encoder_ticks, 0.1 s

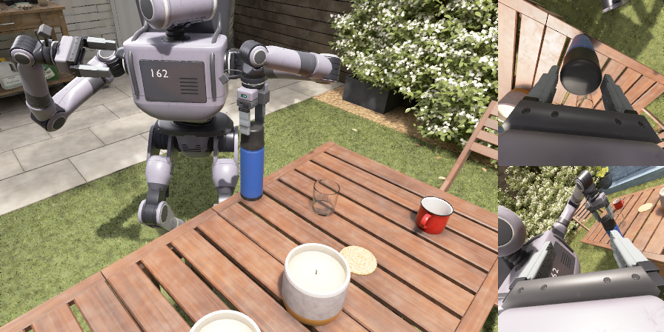R joints 59 31 -12 108 -56 81 2, 362 -109 1151, -18 98 -12, 89 11 -44, 94. L joints 104 63 -80 117 -74 106 -61, 363 289 966, 0 0 -100, -89 47 0, 72. Torso joints 267. Camera 1278 343 1428, -83 -6 -55, -7 100 1
2714,2396,1906,3274,1408,2971,2071,94,3229,2769,1135,3379,1208,3259,1352,72,267

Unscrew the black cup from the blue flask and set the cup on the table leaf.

2714,2396,1907,3274,1409,2971,2071,94,3229,2769,1135,3379,1208,3259,1352,94,267
